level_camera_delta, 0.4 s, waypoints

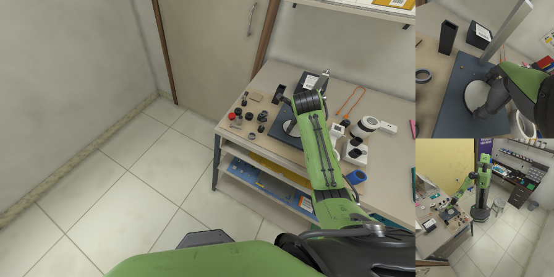R 360 528 436, 0 100 1, 81 -1 59, 77, tips 15 2 125, 24 92 126, 6 95 125, -10 40 65. Base. Camera 574, 0 82 58, 100 0 0

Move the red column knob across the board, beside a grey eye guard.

R500500500500500500517t500490499i500508501m500508500r500500501
